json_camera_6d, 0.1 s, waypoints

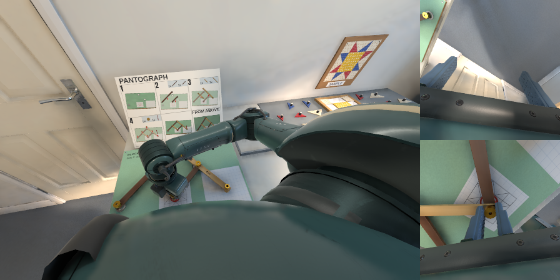R -120 175 480, 0 66 75, 87 37 -33, 20. L -531 114 166, 0 66 75, -82 43 -38, 110. Base. Head -35 49. Camera 529, 0 -66 -75
{"right": {"position": [-0.120, 0.175, 0.480], "rotation": [0.493, -0.652, 0.576, 0.870, 0.369, -0.327], "gripper": 0.020}, "left": {"position": [-0.531, 0.114, 0.166], "rotation": [0.569, 0.620, -0.539, -0.822, 0.427, -0.377], "gripper": 0.110}, "base": [0.000, 0.000, 0.000], "head": [-0.604, 0.851]}

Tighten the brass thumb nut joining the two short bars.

{"right": {"position": [-0.122, 0.174, 0.481], "rotation": [0.505, -0.647, 0.571, 0.863, 0.379, -0.333], "gripper": 0.000}, "left": {"position": [-0.531, 0.113, 0.166], "rotation": [0.570, 0.618, -0.542, -0.822, 0.429, -0.375], "gripper": 0.110}, "base": [0.000, 0.000, 0.000], "head": [-0.604, 0.851]}
